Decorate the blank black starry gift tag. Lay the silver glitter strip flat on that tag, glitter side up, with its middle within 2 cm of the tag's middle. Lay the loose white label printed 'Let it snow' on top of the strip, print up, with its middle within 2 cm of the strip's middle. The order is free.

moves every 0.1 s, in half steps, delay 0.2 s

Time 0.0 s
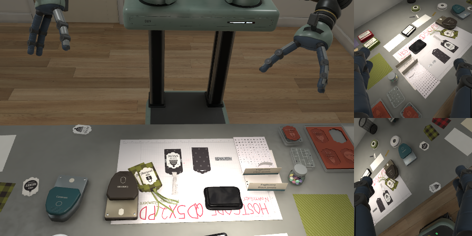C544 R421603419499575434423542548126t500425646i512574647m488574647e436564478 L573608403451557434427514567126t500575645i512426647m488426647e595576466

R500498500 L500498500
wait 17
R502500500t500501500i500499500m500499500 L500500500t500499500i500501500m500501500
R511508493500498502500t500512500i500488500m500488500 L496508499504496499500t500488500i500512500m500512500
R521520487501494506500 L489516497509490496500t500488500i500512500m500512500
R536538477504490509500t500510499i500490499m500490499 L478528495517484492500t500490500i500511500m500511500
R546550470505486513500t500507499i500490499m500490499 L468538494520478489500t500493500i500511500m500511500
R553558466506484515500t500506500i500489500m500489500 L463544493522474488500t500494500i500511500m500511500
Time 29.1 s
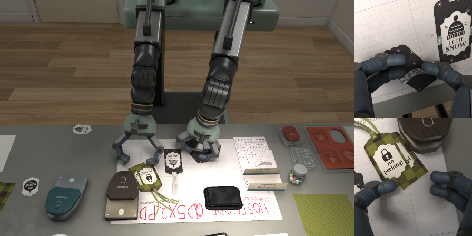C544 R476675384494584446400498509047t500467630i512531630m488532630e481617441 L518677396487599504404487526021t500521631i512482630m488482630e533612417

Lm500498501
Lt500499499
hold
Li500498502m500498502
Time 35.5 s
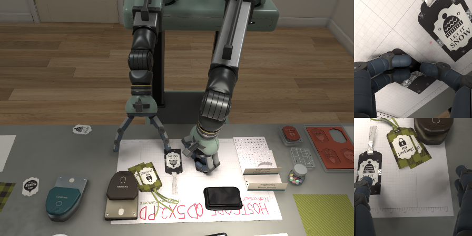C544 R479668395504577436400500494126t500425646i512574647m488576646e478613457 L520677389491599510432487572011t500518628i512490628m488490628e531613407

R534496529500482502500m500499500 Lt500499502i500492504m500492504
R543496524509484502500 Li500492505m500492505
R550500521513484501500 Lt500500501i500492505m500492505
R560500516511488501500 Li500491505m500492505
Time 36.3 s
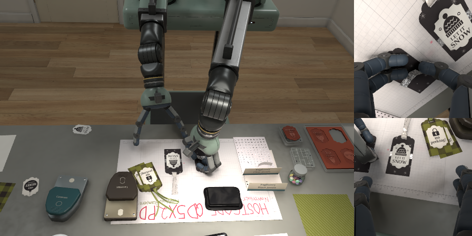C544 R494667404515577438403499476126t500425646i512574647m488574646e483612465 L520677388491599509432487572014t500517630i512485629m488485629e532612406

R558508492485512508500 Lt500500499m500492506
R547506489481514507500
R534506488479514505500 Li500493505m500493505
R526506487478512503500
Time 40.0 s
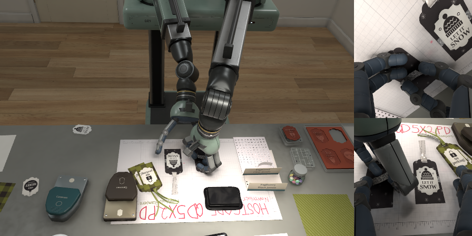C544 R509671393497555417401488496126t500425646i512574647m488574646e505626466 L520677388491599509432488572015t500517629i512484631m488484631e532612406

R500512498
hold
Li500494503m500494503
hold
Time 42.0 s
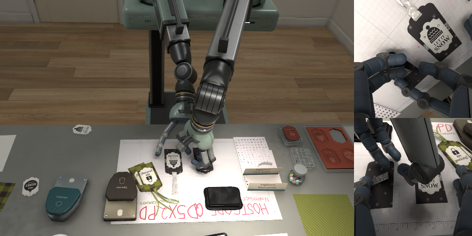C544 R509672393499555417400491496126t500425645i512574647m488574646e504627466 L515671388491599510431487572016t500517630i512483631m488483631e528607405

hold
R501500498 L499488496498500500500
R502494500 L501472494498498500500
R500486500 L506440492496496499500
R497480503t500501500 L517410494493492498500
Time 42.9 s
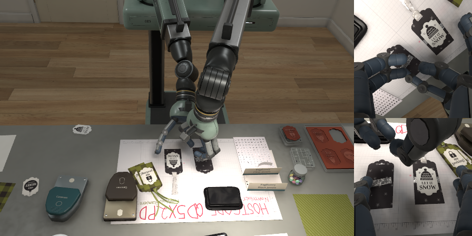C544 R509670393497555417401489496126t500425646i512574647m488574646e505625466 L517659386491599506429490569015t500517630i512484631m488484631e529596407

L574450517469468499500
L578460522467468500500
L582468533467468502500
L586470539466470502500
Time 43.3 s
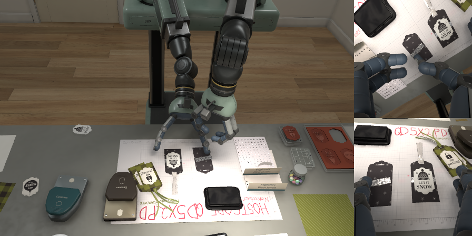C544 R508668394497556417401488496126t500424645i512574647m488574646e504623467 L527646387493599490418500558015t500517630i512484631m488484631e538586418

L590474548466470502500
L593476551464472505500
L597480559465472507500
L597482561465474507500
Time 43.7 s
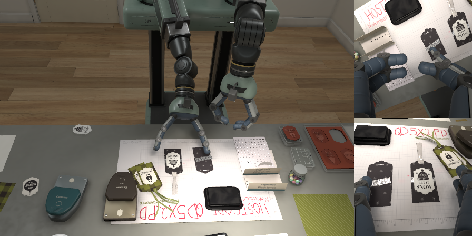C544 R508668394497555417401488496126t500424645i512574647m488574646e504623467 L541641392495595470410508542015t500517630i512484631m488484631e548584435

L593486560469476508500
L581488552473480507500
L561490541479484505500
L542494527484490504500
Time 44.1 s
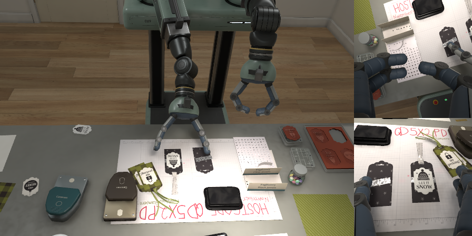C544 R508668394497555417401488496126t500424645i512574647m488574646e504623467 L556638401497588452404511526015t500517630i512484631m488484631e560585455

L522496515
hold
hold
hold
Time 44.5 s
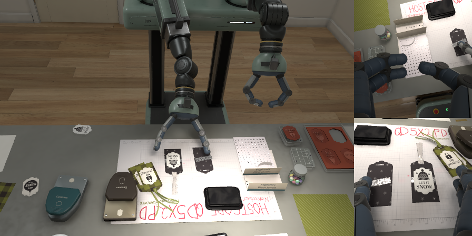C544 R508668394497555417401488496126t500424645i512574647m488574646e504623467 L565637406498582443402511518015t500517630i512484631m488484631e566587466

hold
hold
R498498500
R499496502
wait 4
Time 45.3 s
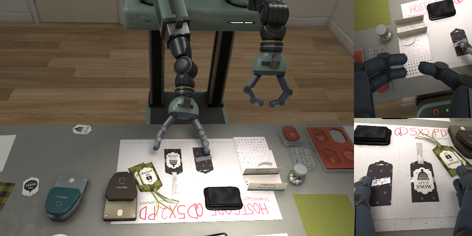C544 R508668395497555417401488496126t500424645i512574647m488574646e504623467 L565637407499582443402511518015t500517630i512484631m488484631e567587466

R491478504501502498500t500512500i500488500m500488500
R479458507503504495500
R463444509515510492500t500511500i500489500m500489500
R453444511526514487500t500507499i500489499m500489499
R444450514533518484500t500506500i500489500m500489500
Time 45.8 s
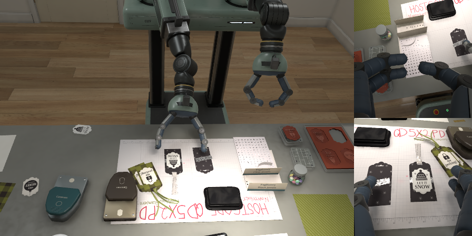C544 R507665395496556417401489497113t500434646i512564647m488564647e503621468 L565637407499582443402511518015t500517630i512484631m488484631e567587466

R438458515534522479500t500506500i500489500m500488500
R430466517531526476500t500506500i500488498m500488498
R423474515526530473500t500507499i500488494m500488493
R417480516521534470500t500508500i500487489m500487488
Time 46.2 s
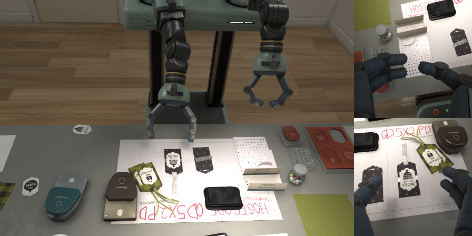C544 R498657397494568427400497505092t500442646i512552647m488551647e498609466 L565637407499582443402511518015t500517630i512484631m488484631e567587466

R415486515516536471500t500509499i500487486m500488486
R413490515512538472500t500509495i500494492m500496493
R414494517510540473500t500510492i500497495m500497496
R414496517508540473500t500510488i500498498m500498498
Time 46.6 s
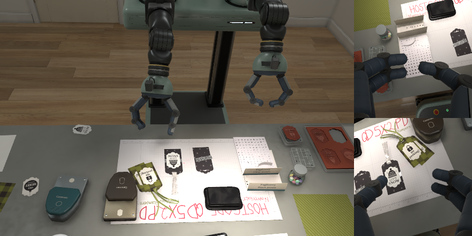C544 R486654400494578438403510523065t500452645i512534636m488533635e488602463 L565637407499582443402511518015t500517630i512484631m488484631e567587466

R414498519508542473500t500511491i500500499m500500499
R416502521504542474500t500509499i500495498m500494498
R419504522504542476500t500499500i500499500m500499500
R423506521504542476500t500499496
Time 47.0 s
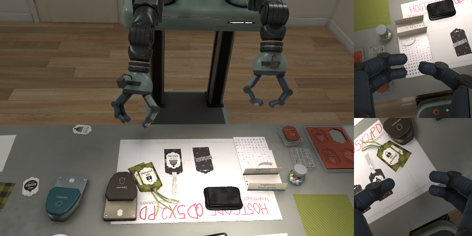C544 R472653403493582443413523544048t500466634i512530631m488531631e478599462 L565637407499582443402511518015t500517630i512484631m488484631e567587466

R425508523507542478500t500500495
R429510522511542479500t500503499i500497499m500497499
R431512521515542478500t500501499i500501500m500501500
R435514522519542479500t500501499i500498499m500498499
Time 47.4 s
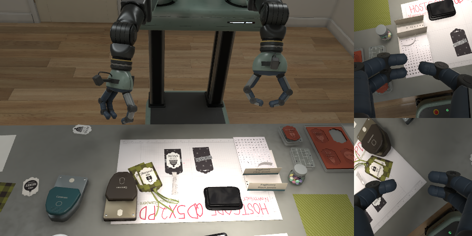C544 R459654406492584447430533563044t500468630i512529631m488529631e469599463 L565637407499582443402511518015t500517630i512484631m488484631e567587466

R437518522519542479500t500500499i500502501m500502501
R440520523520542481500i500502500
R444522522520542483500
R446524522523542484500i500501500m500501500
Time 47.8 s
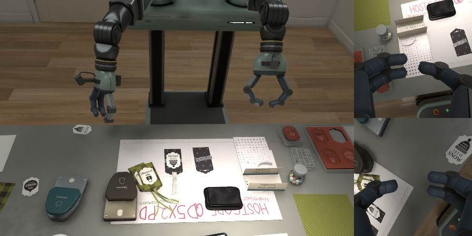C544 R448657410491590457450533580042t500469630i512528630m488528630e460599460 L565637407499582443402511518015t500517630i512484631m488484631e567587466

R448526521525542484500
R449530519525542484500
R452534516527542485500
R456538513530540487500
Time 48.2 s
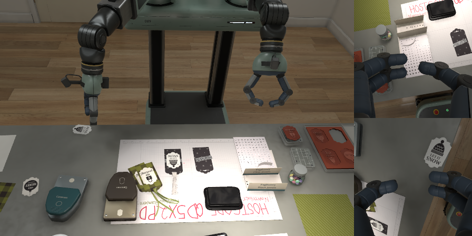C544 R439661414492595470474527593043t500469630i512530630m488530631e452600456 L565637407499582443402511518015t500517630i512484631m488484631e567587466

R461540510530538487500
R469540508528532489500
R479536505524526490500
R486530503520518491500
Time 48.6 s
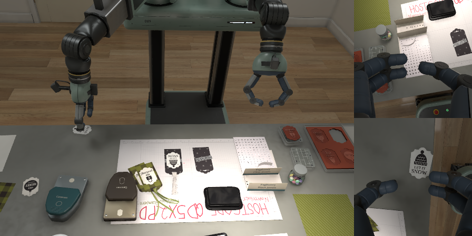C544 R432667417495599487497513599043t500469630i512530631m488530631e444603448 L565637407499582443402511518015t500517630i512484631m488484631e567587466

R492520500515512494500
R496512499
hold
L502498501
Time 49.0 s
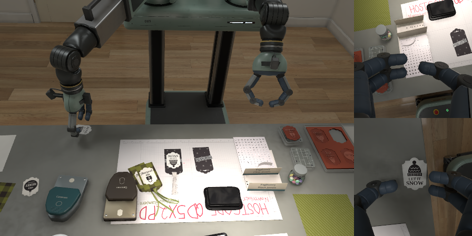C544 R429673418500600499510501599043t500469630i512530631m488530631e439607441 L565637407499582443402511518015t500517630i512484631m488484631e567587466

hold
hold
R500500500
R502506500
R502510500
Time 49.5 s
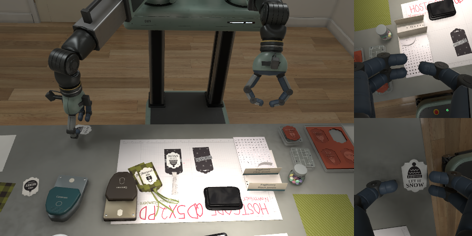C544 R429674418500600501511499599043t500469630i512530631m488530631e439608440 L565637407499582443402511518015t500517630i512484631m488484631e567587467

R502514500
R502514500
R502512500
R500510500
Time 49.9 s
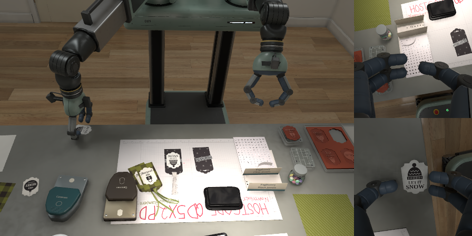C544 R429675418500600501511499599043t500469630i512530631m488530631e439609440 L565637407499582443402511518015t500517630i512484631m488484631e567587467

R500510500
R500510500
R500510500
R500498500
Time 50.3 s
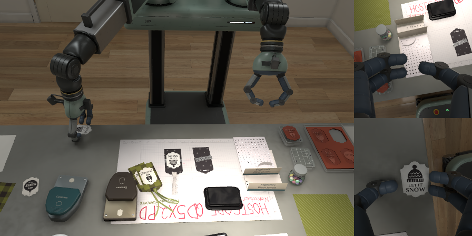C544 R429677418500600501511499599043t500469630i512530631m488530631e439611440 L565637407499582443402511518015t500517630i512484631m488484631e567587467

hold
hold
hold
Rm500499500
hold
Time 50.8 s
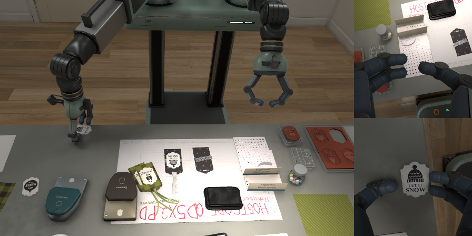C544 R429677418500600501511499599044t500469629i512530631m488530631e439611440 L565637407499582443402511518015t500517630i512484631m488484631e567587467

Rt500506500i500495500m500495500
R500500502501500498500
R501500504i500495500m500495500
Ri500495500m500495500
R501500504500500500500t500502500i500495500m500495500
Rt500498500i500499500m500499500
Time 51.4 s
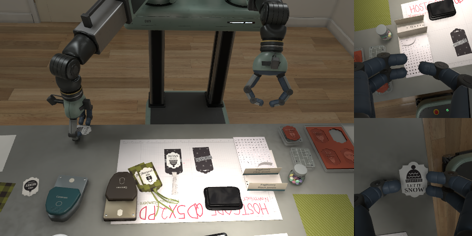C544 R429677418501600501511499599034t500475629i512525630m488525630e438611439 L565637407499582443402511518015t500517630i512484631m488484631e567587466

Rt500501499i500499499m500499499
Rt500503498i500498498m500498498
hold
Rt500504499i500496499m500496499
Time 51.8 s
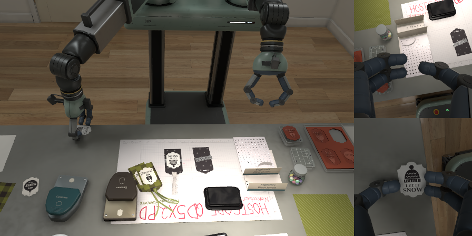C544 R429677418501600501511499599033t500473630i512524631m488524631e438611440 L565637407499582443402511518015t500517630i512484631m488484631e567587467

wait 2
R500492500
R502484500
R504470499498498500500
R510454500494496501500
R526440496486486503500
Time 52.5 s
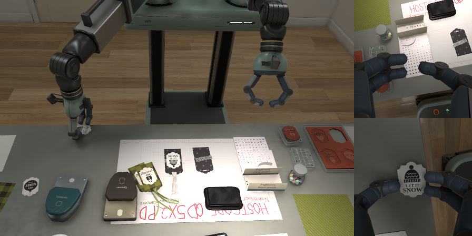C544 R429677418501600501511499599033t500473630i512523631m488523631e438611440 L565637407499582443402511518015t500517630i512484631m488484631e567587467

R542430494477478506500
R554434493471472509500
R560444493468468512500
R562456493466468512500
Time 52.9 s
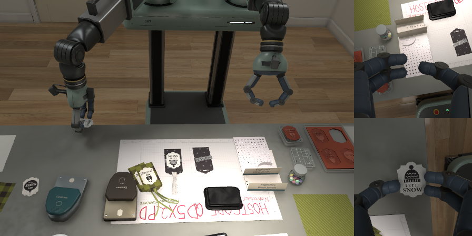C544 R433667417499600493503507600033t500473630i512523631m488523631e442604443 L565637407499582443402511518015t500517630i512484631m488484631e567587467

R564464491466466514500
R566468490468466514500
R567470490471466515500
R571474489473464517500
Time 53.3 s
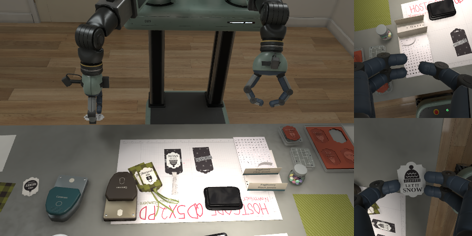C544 R443660416495597474484524596033t500473630i512523631m488523631e453598454 L565637407499582443402511518015t500517630i512484631m488484631e567587466

R575478488475462516500
R579480487483460516500
R581482484491458515500
R584484483498458515500
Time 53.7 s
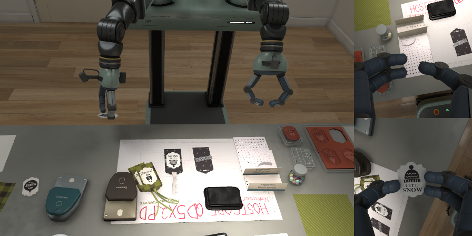C544 R454656413493591459463535586033t500473630i512523631m488523631e463597461 L565637407499582443402511518015t500517630i512484631m488484631e567587466

R586488481498456515500
R588490482498456515500
R588494482498454515500
R588496482496456516500
